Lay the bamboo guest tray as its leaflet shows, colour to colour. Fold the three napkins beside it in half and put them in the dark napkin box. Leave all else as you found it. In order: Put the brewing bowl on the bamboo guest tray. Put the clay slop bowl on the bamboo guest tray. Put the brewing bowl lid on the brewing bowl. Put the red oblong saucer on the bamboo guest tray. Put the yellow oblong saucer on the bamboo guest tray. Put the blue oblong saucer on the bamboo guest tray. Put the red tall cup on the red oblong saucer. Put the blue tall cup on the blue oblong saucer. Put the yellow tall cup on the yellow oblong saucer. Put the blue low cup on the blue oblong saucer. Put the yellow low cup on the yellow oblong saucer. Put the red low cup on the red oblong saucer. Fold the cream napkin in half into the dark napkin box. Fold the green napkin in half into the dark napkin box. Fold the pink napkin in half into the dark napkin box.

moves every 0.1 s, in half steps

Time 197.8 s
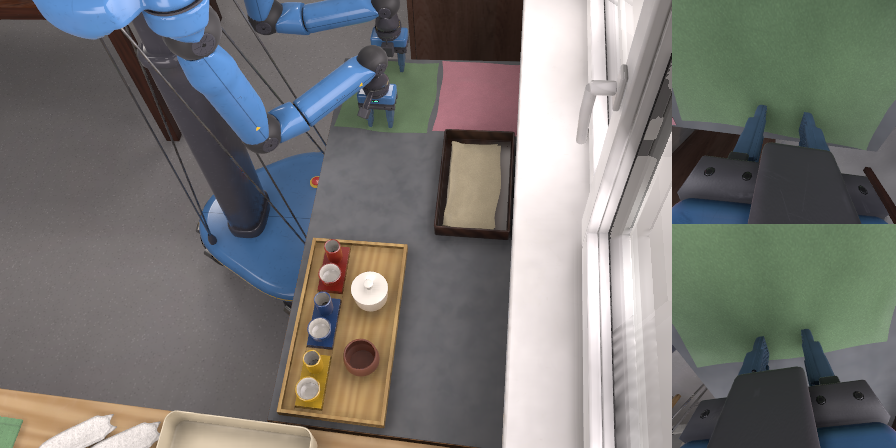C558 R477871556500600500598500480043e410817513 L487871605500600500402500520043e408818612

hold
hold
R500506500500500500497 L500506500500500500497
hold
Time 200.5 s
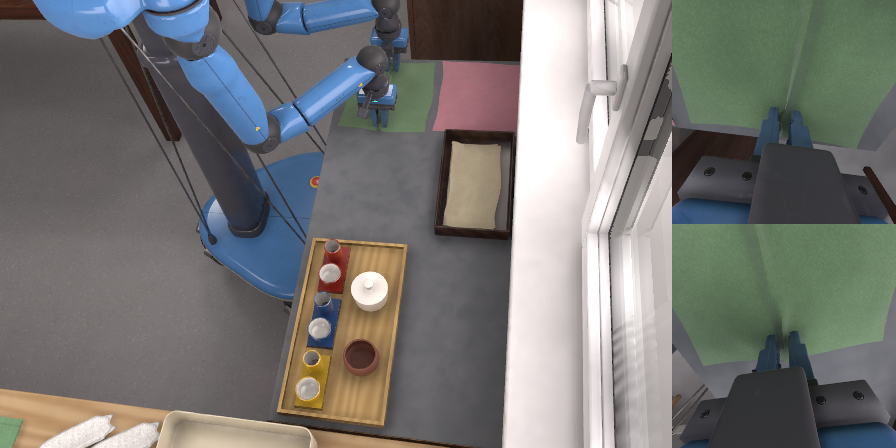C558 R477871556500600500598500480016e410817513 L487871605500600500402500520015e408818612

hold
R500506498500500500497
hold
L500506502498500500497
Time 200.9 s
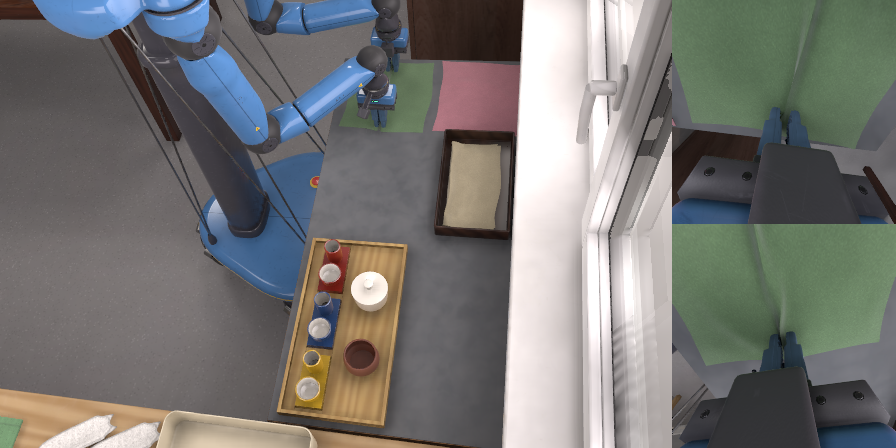C558 R477871556500600500598500480008e410817513 L487871605500600500402500520009e408818612

hold
hold
R502506498500498500497 L500508500500500500497
hold
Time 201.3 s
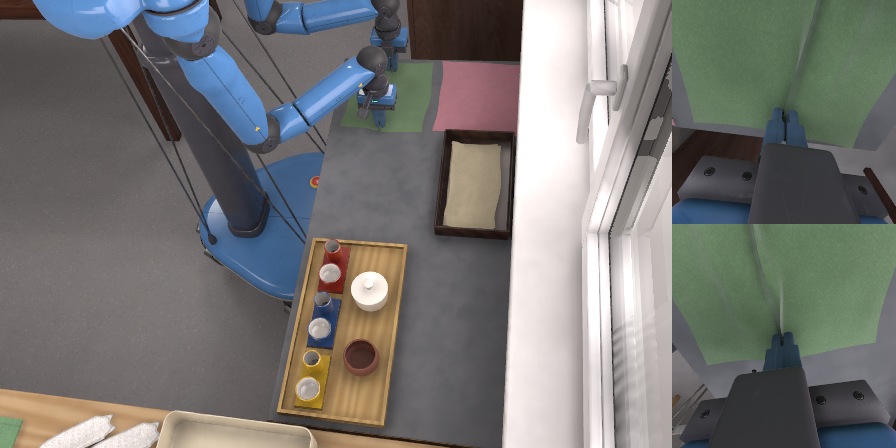C558 R477871556500600501598500481002e410817513 L486870605500600499402500520006e407818612

L502508500
hold
R502506500500500500497
hold
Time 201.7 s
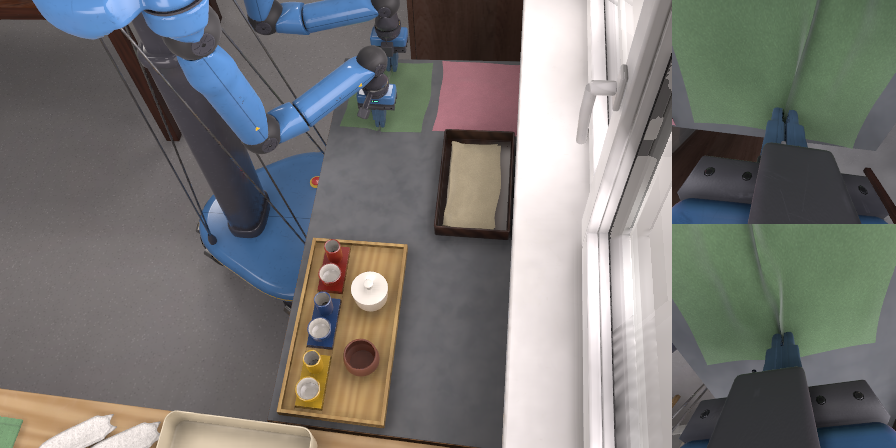C558 R477871556500600501598500481002e410817513 L487870605500600499402500520006e408818612

hold
R500500498500500500505 L502502500
R500494498 L502494500
R502482498 L502484500502498500505
R500470498498500500500 L500474500502498500505
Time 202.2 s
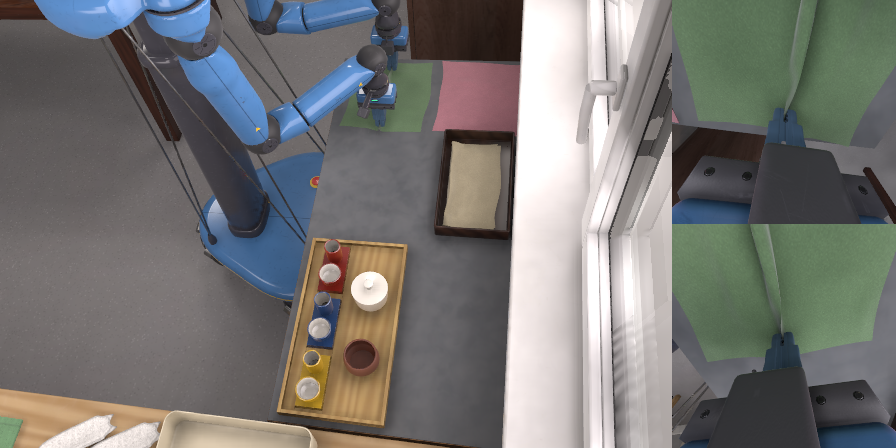C558 R477869555500600501598500481002e409817513 L487869605500600500402500519003e408818612

R500466500498500498500 L498468500500500498500
R498470502500500496500 L498468500498500496505
R500470500499500490500 L498470502497500490500
R502470500497500482500 L500470500497500484500
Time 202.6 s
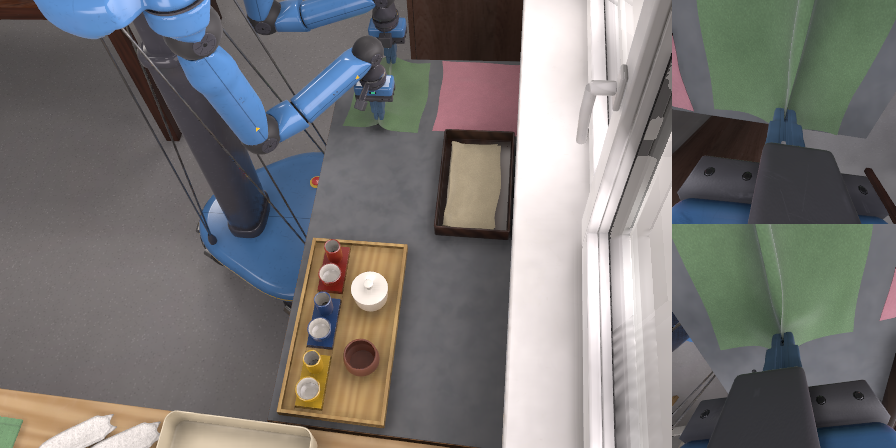C558 R477862556504600500598496481002e409817512 L487862605504600499402504519002e406818613

R502464500495498476500 L500466500497498478500
R500458500495498474500 L498458500497498474500
R500452500494498472500 L498452500496498470500
R502450498494498470500 L498450500494498468500
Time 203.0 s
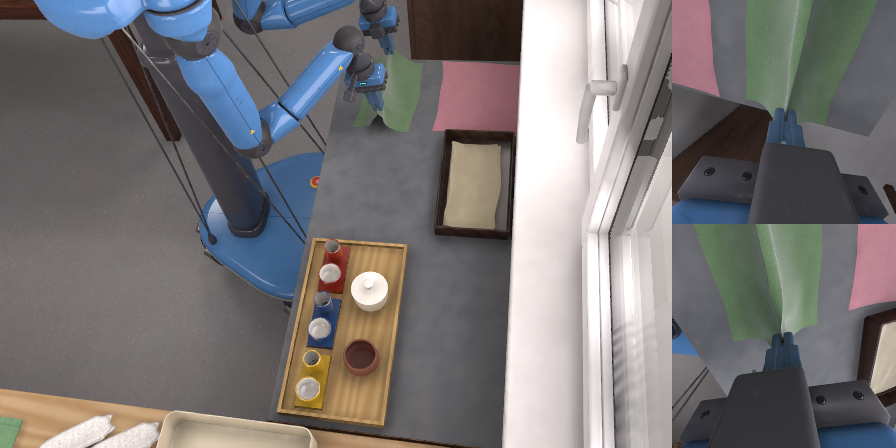C558 R477852556524597496595476483002e404818510 L486852605523597496404524518002e396816613

R504450498496498468500 L500450500494498468500
R504452498496498468500 L502452500494498470500
R506458496494498472500 L504458496496498472500
R508466492495500476500 L506464492497498474500
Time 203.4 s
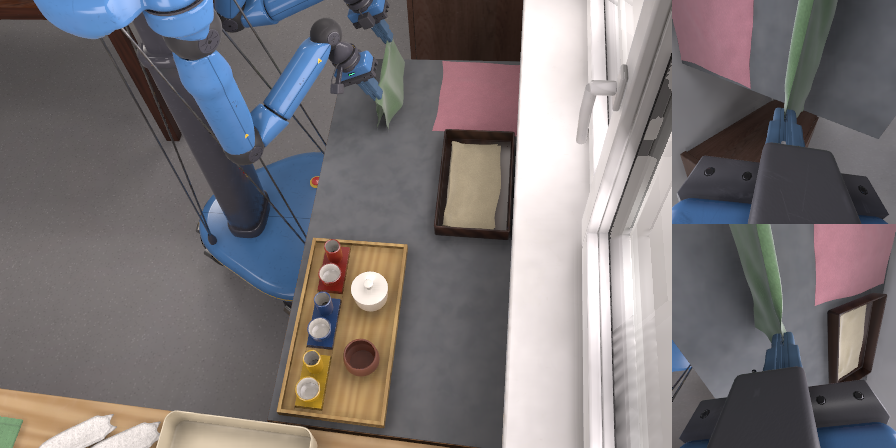C558 R478842555545589493588454485002e399818506 L487842604545589492412545515002e384813614

R513468485497500482500 L511468485497498482500
R519470477497500488500 L517470477497500488500
R524476469498500492500 L524476469498500492500
R530482464500500494500 L528482464500500494500
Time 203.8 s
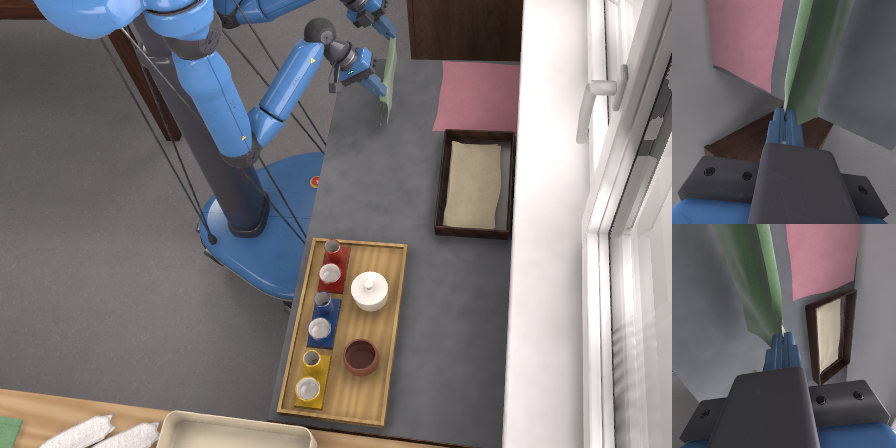C558 R482835550554583491582445487002e397818504 L490835599554584491417555513002e384813617

R530482462500500494500 L530482462500500496500
R530484462 L530484462500500496500
R528484464498500496500 L528486466500500496500
R524486469 L524486471498500496500
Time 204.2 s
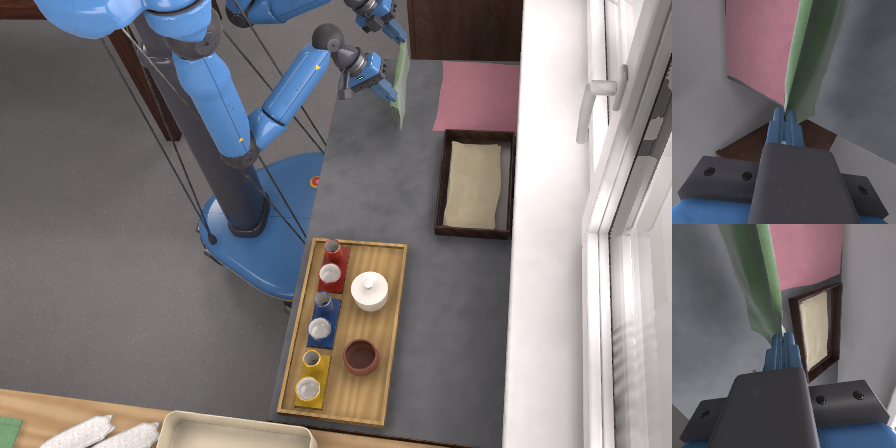C558 R488832542557582491581442487002e397818504 L497832591557582491419557513002e393815619

R517490479500500496500 L517490479
R509494487 L509494487500500498500
R504498494 L506496494
hold
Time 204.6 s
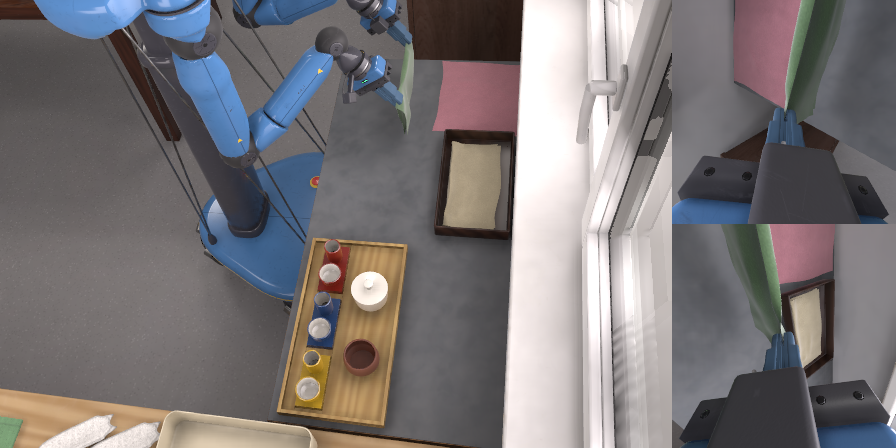C558 R491830538558581491580441487002e397818504 L499830588558581490420559512002e397816618

hold
hold
hold
hold
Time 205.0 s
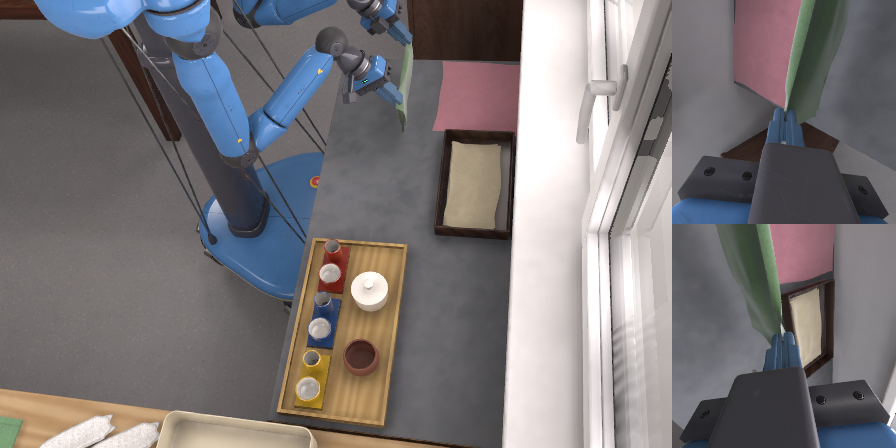C558 R491830538558581491580441487002e397818505 L499830588558581490420559512002e397816618

hold
hold
hold
hold
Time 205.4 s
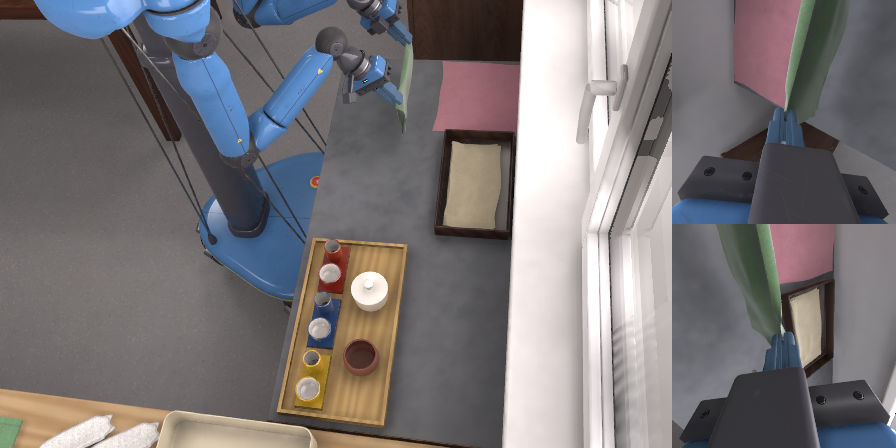C558 R491830538558581491580441487002e397818505 L499830588558581490420559512002e397816618

hold
hold
hold
hold
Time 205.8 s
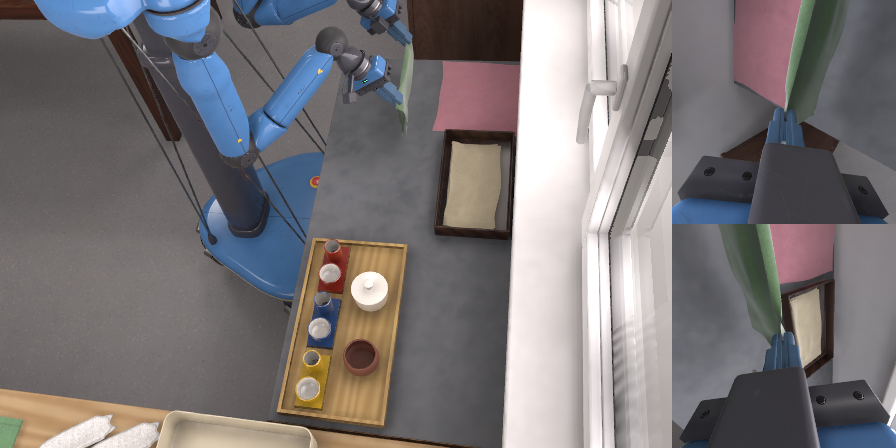C558 R491830538558581491580441487002e397818505 L499830588558581490420559513002e397816618

hold
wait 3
R502498496 L502500496
R505498490 L503500490
R509498479500500498500 L509498481
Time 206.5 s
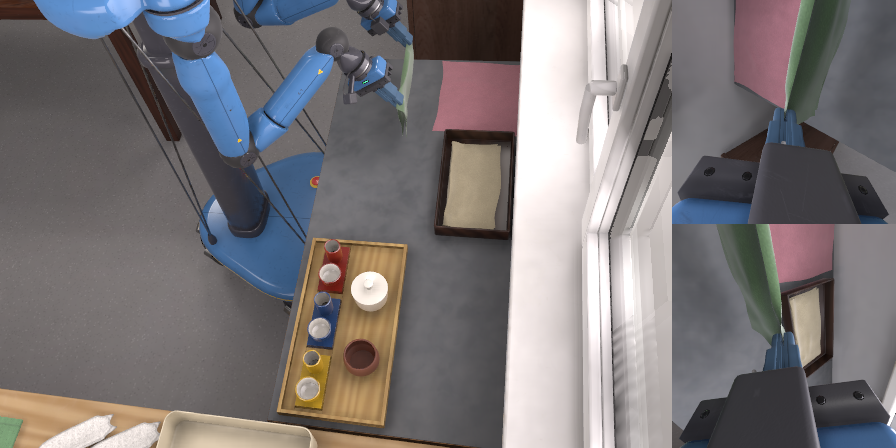C558 R492830537558581491580441487002e397818505 L500830587558581491420559513002e398816618

R512500471 L514498471500500498500
R518500461500502498500 L518498461
R523498451498502496500 L521498451500500498500
R527498440498500496500 L529498440500502496500
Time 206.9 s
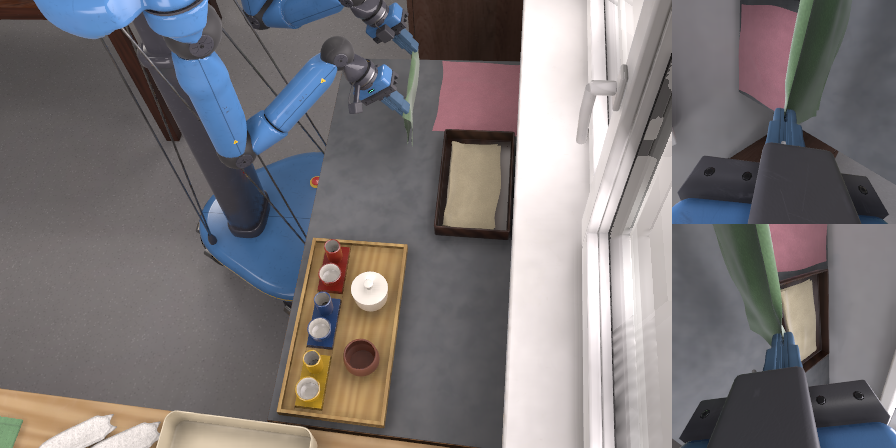C558 R495830529560580490579439487002e395818504 L504830578559580491421560512002e405818617

R530498434 L532498434498502496500
R534498430500500496500 L534498430498500496500
R536498428 L534498428500500496500
R534498428498500496500 L534496428500500496500
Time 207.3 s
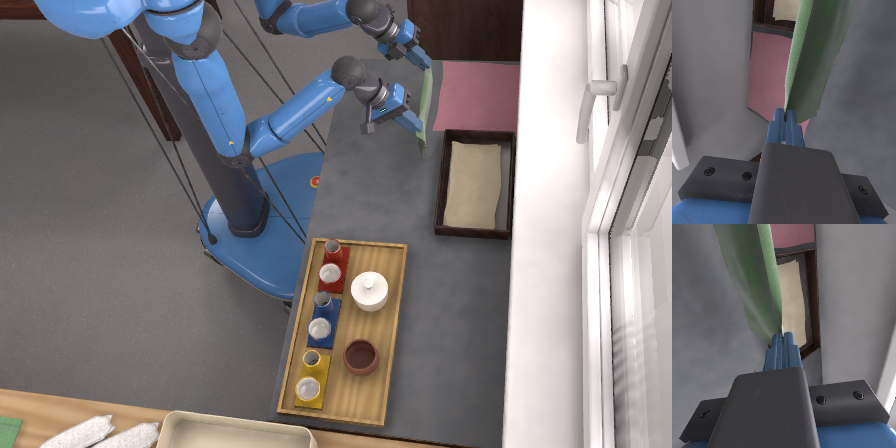C558 R503830513561578491577438487002e396818505 L511830563561578490423562512002e416818611

R534496428498502496500 L534496428
R534496428500502494500 L534498428498500496500
R534498426 L534498428
R534498426498500496500 L534496428500502496500
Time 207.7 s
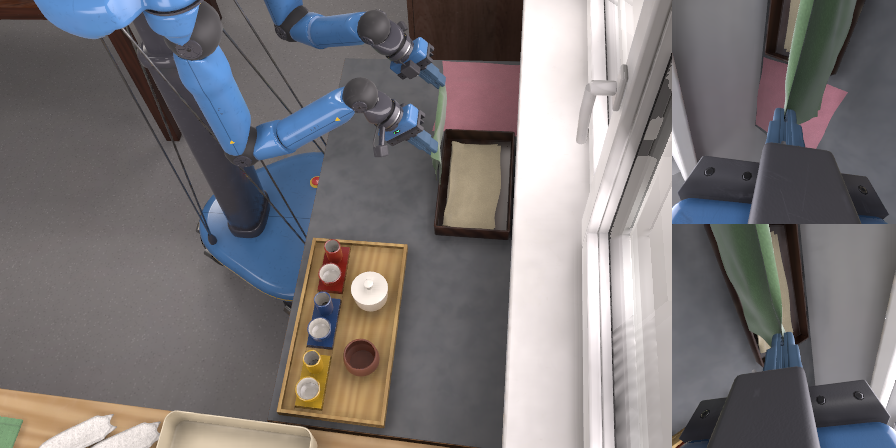C558 R510830497564577490575436487002e400818505 L519829546563577490424564512002e427817601

R534496428498500496500 L534496428500502496500
R536500436498500496500 L536500436498500496500
R539504444 L539504444498500496500
R538506456500502496500 L538506456500500496500
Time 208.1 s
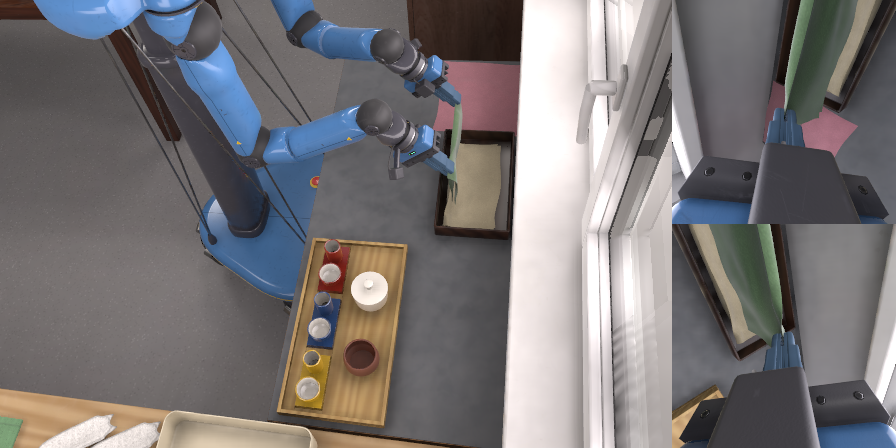C558 R518830482565575490574434488002e408818503 L527830532565575489426566512002e435814591

R536508468 L536508468
R537508474498500496500 L537510476500500498500
R537510480 L537510480498500496500
R537512484500500496500 L537512484
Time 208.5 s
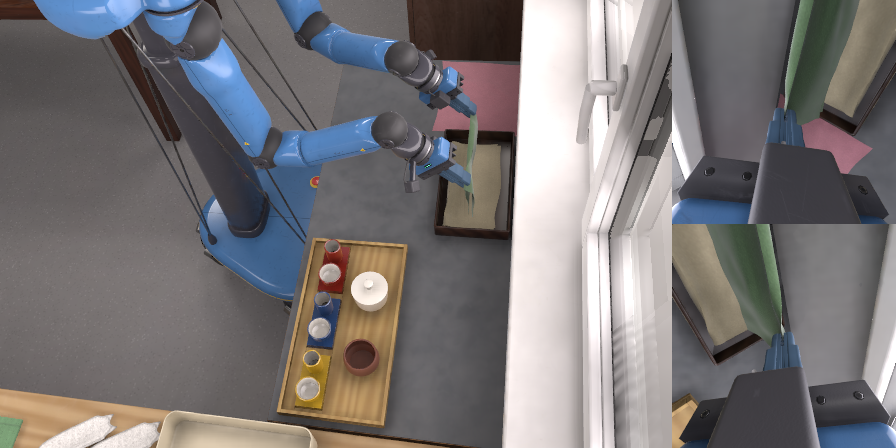C558 R527832476567573489572432488002e415817501 L535832525567574489427568511002e441811586

R539512488 L539514488500500496500
R539514490500500498500 L539514490
R540516492500500498500 L540514494
R540516494500500496500 L540514494500500498500
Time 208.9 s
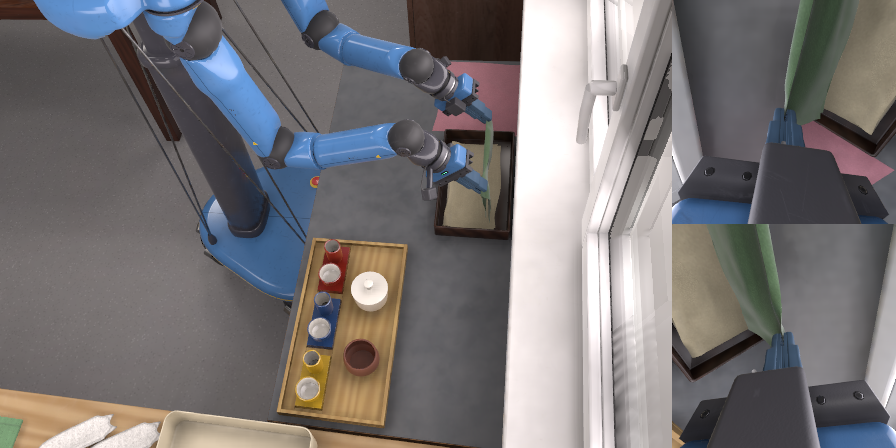C558 R536835473569572489571431488002e421815499 L544835523568572489428569511002e446808583

R540514494 L538516494500502496500
R536512494 L536514494
R528510494498500498500 L530512494498500498500
R520508495 L520506495
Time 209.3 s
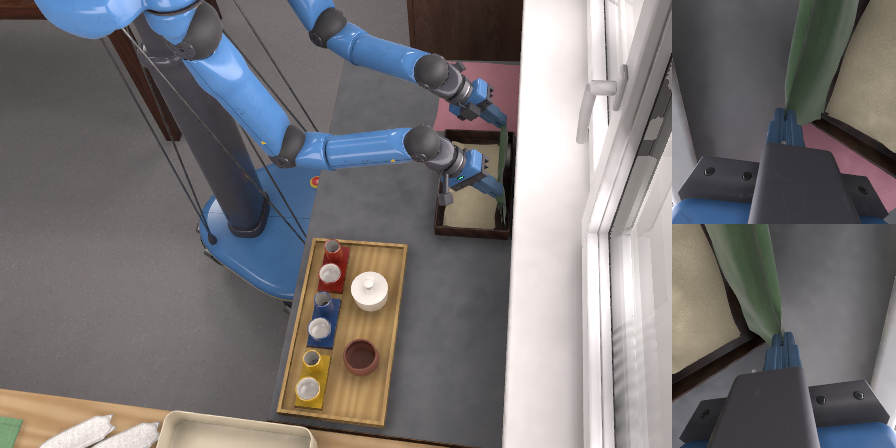C558 R544839472570571489570429489002e427813498 L552839521569571488430570511002e451805580

R512504497500500498500 L512504497
hold
R500500500
hold
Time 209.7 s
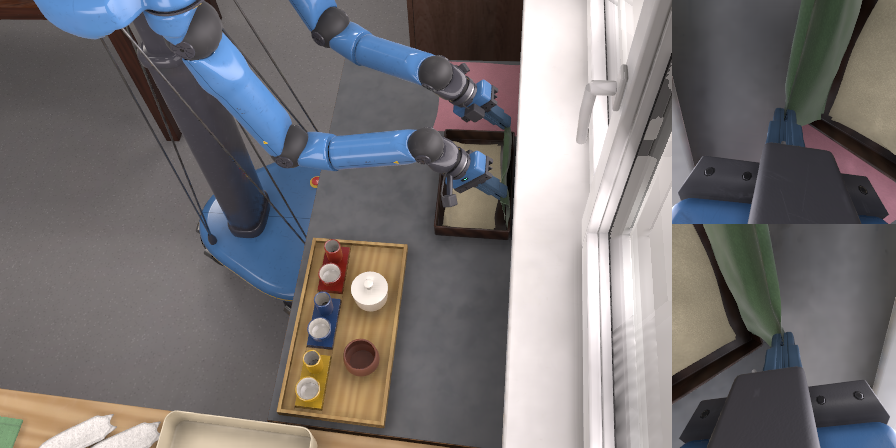C558 R545839471570570489569429489002e428813498 L554839521570571488430571511002e452804580

hold
hold
hold
hold
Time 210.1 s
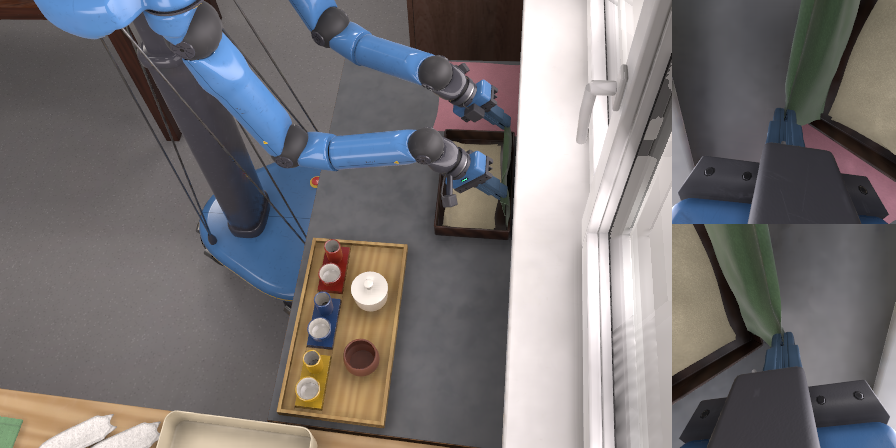C558 R546839471570570489569429489002e428813498 L554839521570571488430571511002e452804580

hold
hold
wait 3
R498502500 L498502500
R494506500500500502500 L494508502
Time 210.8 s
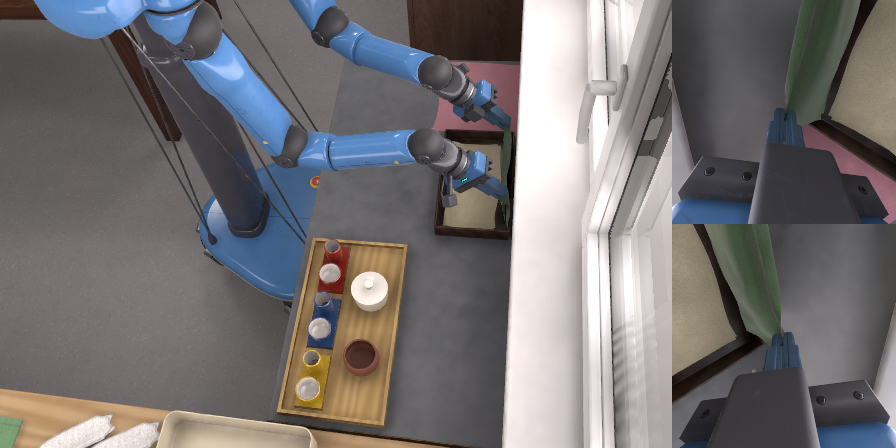C558 R545840471570570489569429489002e428813498 L554839521570571488430571511002e452804580

R488514503500500504500 L488516503502500502500
R484522503500500504500 L484520503502500504500
R480526503502500506500 L480524503500500506500
R476526503502500508500 L476526503500500508500
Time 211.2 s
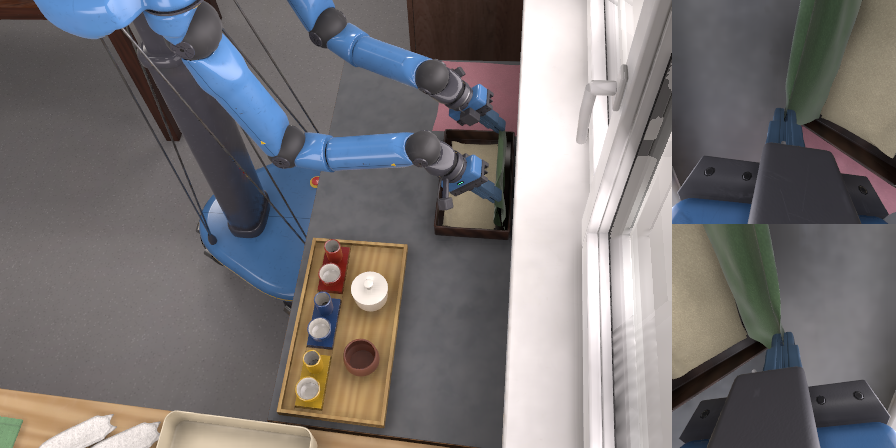C558 R542844472568573489572432488002e426814498 L550844521567573489428568512002e451805581

R472526504500500508500 L472526504501500510500
R470526504500500508500 L470526504501500510500
R470526504501500510500 L470526504503500510500
R470526506501500510500 L470526506502500508500
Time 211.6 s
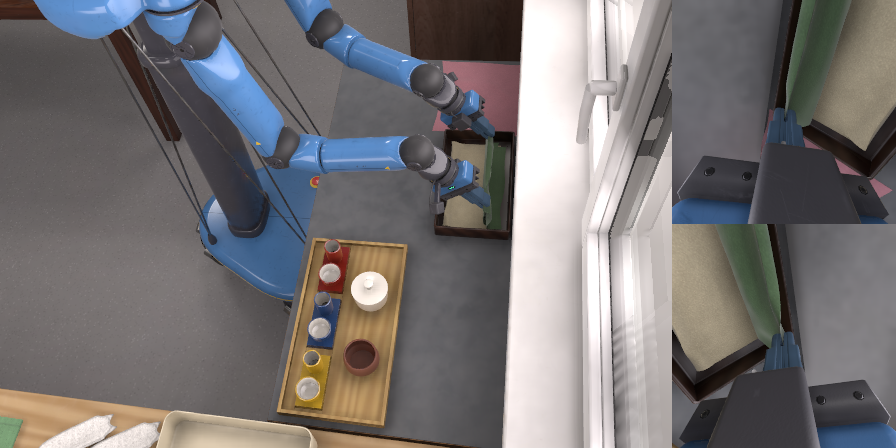C558 R536850473562578490577437488002e422815499 L544850522562578490423563513002e448807582

R472524506503500510500 L470526506501500510500
R472524506503500510500 L470526504501500510500
R470526504500500508500 L470526504502500508500
R468526504500500508500 L468526506502500508500
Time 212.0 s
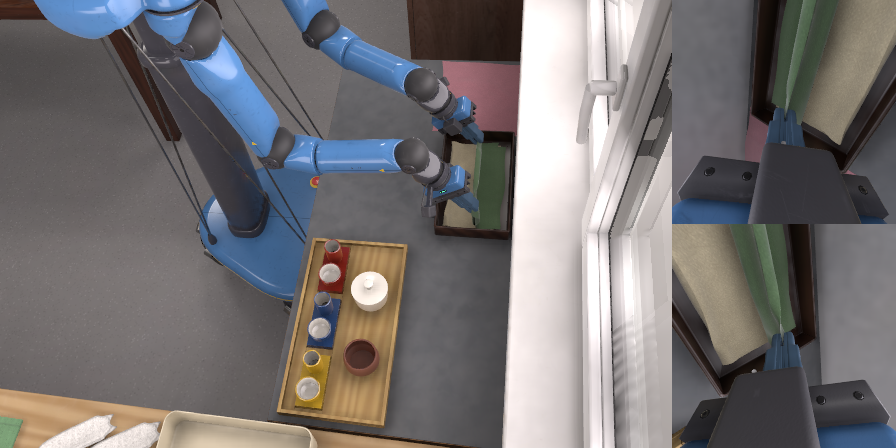C558 R529856474557582491581442487002e419816500 L537856523557582491419557513002e445808583

R470524504503500510500 L470524506501500510500
R472524506503500510500 L472524504501500510500
R476522503500500508500 L476522503502500508500
R480518503500500506500 L480518503502500506500
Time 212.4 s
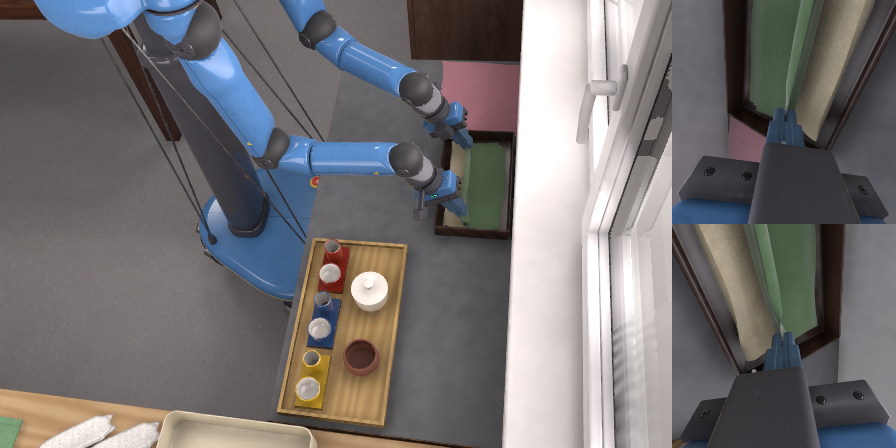C558 R523861475551585492584448486002e416816500 L531861524551586492416552514002e443809585

R484516503500500506500 L484516503500500506500
R484516503500500508500 L486516503500500508500
R488514503 L488512503500500506500
R492508500500500504500 L492506500500500504500
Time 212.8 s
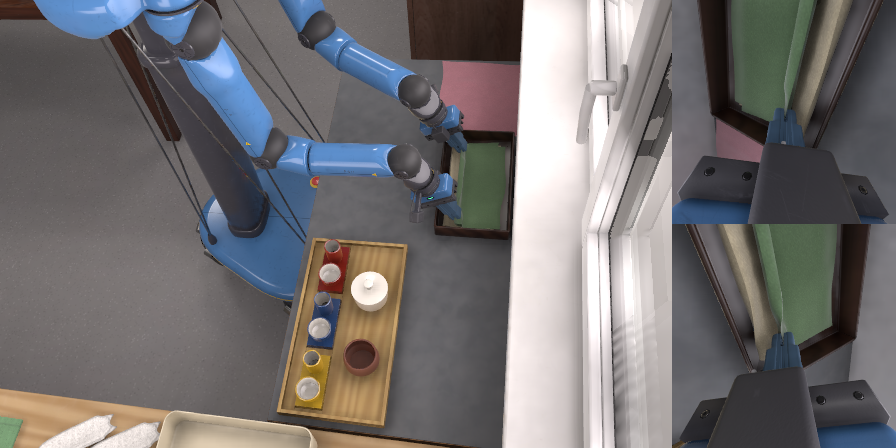C558 R520865476547588492587452486002e415817501 L528865525547588492413548514002e443810585

R496504500 L496504500
hold
hold
R500498500
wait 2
R498500500 L498498500
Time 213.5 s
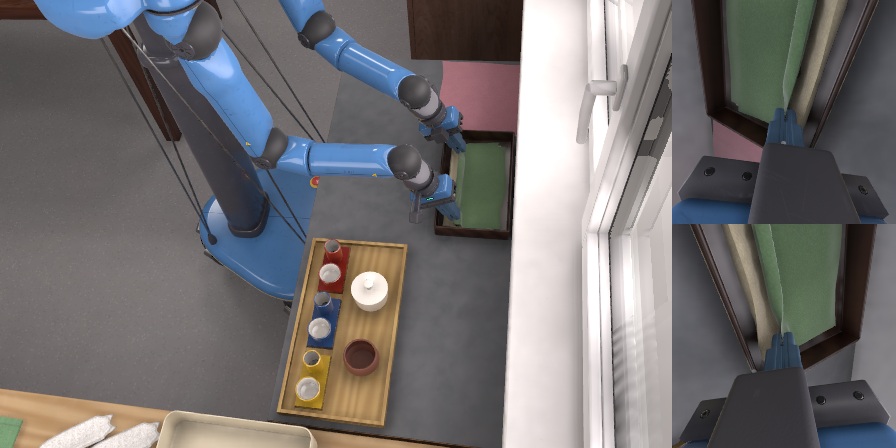C558 R519865476546588492587453486002e415817501 L528865525546588492413547514002e443810585

R496498500 L496498500
R494498500 L494500502
R494500500500500500515 L494500502500500500515
R498500500500500500512 L498498500500500500512
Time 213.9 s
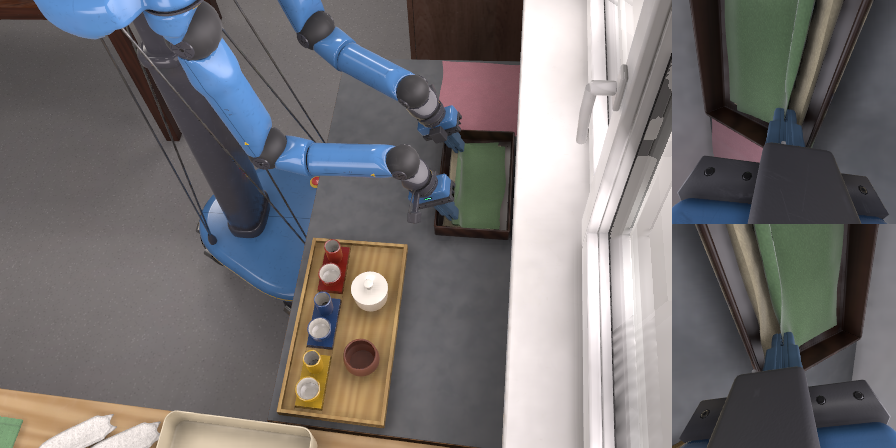C558 R518865476546588492587453486002e414817501 L527865525546588492413547514002e442810585

hold
L500500500
hold
hold
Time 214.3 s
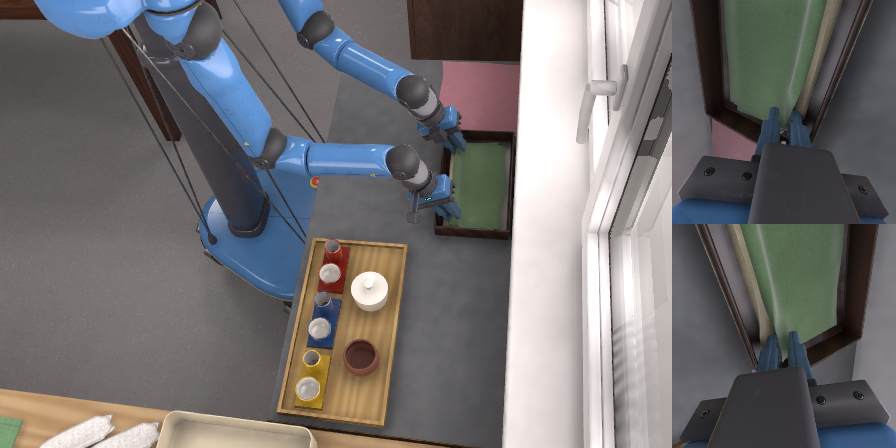C558 R518865476546588492587453486014e414817501 L527865525546588492413547514014e442810585

hold
hold
R498494500 L498494500
R496488502 L496488500
R494484502 L496484500
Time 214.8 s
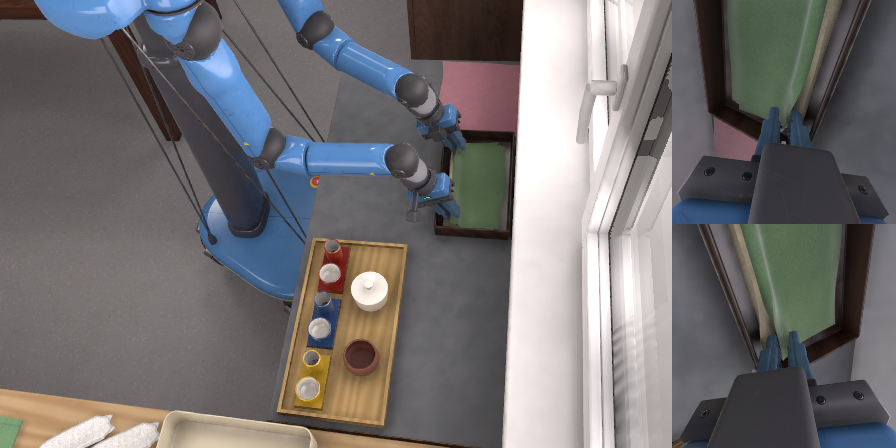C558 R518864476546588492587453486014e414817501 L526863525546588492413547514014e442810586

R494480500 L494482500
R494480500 L494480500
R494478500 L494478502
R496474500 L494474502
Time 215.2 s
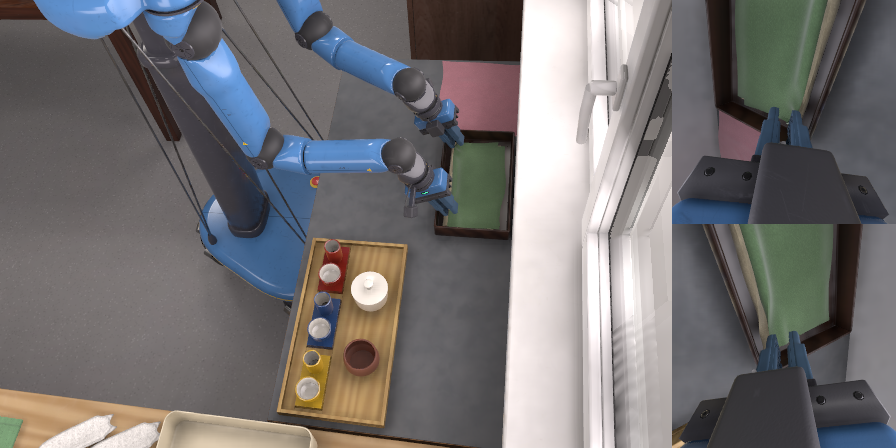C558 R517859476547588492587453486014e413817501 L525859526546588492413547514014e441811586

R496472500500500500503 L496472500
R496478500 L498478500
R498486500 L498486500
L498492500
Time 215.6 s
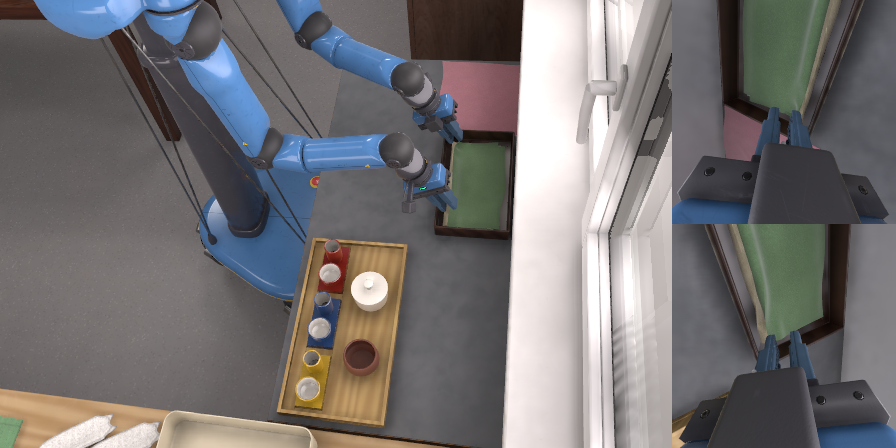C558 R516855476547588492587453486017e413817501 L524855526546588492413547514014e441811586

R500498500
hold
hold
L500500500
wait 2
R502498506 L502498506500500500503
R507496514502500502503 L507498514500500502505
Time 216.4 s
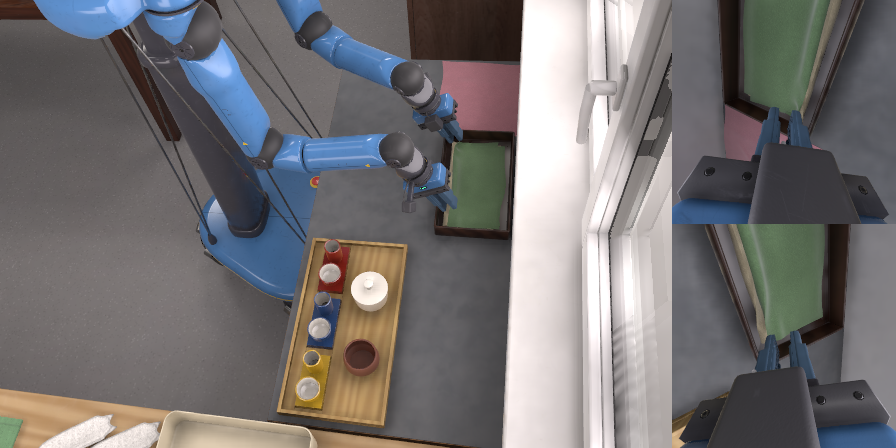C558 R516855476547588492587453486017e413817501 L524854526546588492413547514014e441811586

R511494525502502504500 L511496525500500504500
R516492537500502506506 L518492535500500506504
R521492547501500510500 L521492547503500510500
R525492555501500510503 L525492555503500510503
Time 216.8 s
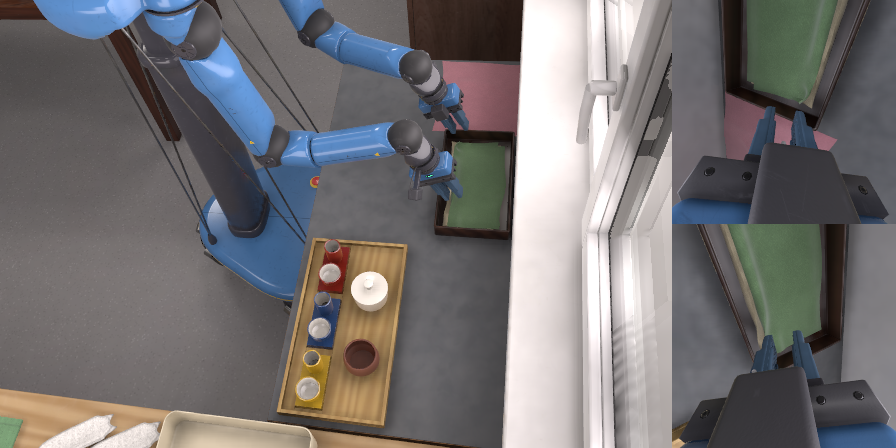C558 R520853484542590493589457485023e418816502 L528853534542591493411542515023e443811588

R525492559503500510500 L525494559501502510500
R524496563503500512503 L526496563503502512503
R526500569503502514500 L528500571503500514500
R526504577503502516503 L528504577503500516503
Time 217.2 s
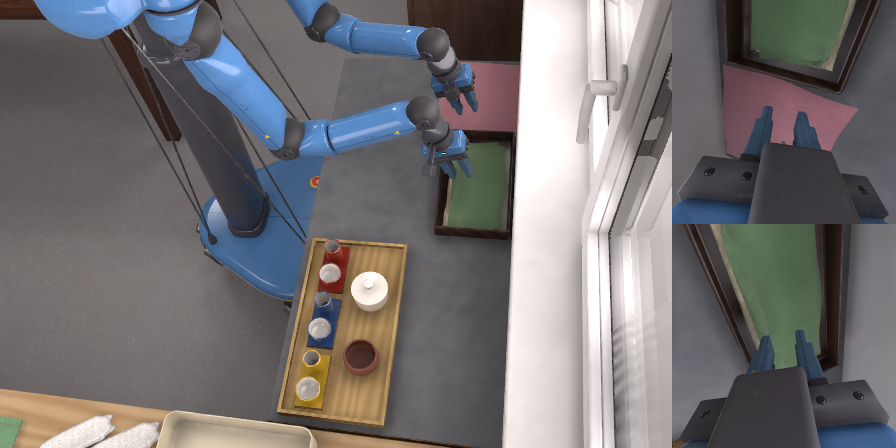C558 R526853498534594494593466484029e428813504 L534852548533594494407534516029e447810592

R527504581503500518500 L529506581503500518500
R527504583503500518504 L529506581503500518504
R525504581505500516500 L527506581503502516500
R525506581505500516503 L527506581503502516503
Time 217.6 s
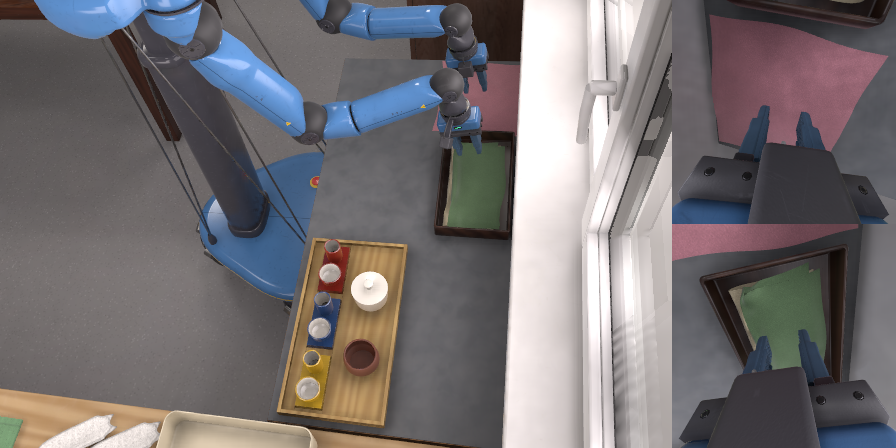C558 R532854516521598496596479483036e441807510 L541854566520598495404521518036e455808596

R525506581503500518500 L527506581505500516500
R525504581503500518503 L529504581505500516503
R524504577503502516500 L526504577503500516500
R524504571503502514500 L524504569503500514500
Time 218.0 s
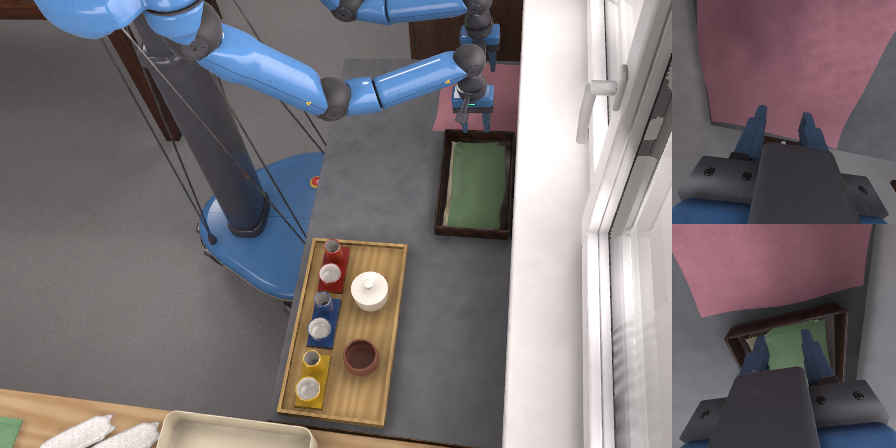C558 R538856534508600498598492482042e455797518 L547855583508600498402508518042e465803601

R517502557503500510500 L519504557503500512500
R512500543502500508500 L514502543503500510500
R508500530502500506500 L510500528502502506500
R505498516502500502503 L505498516502500502503
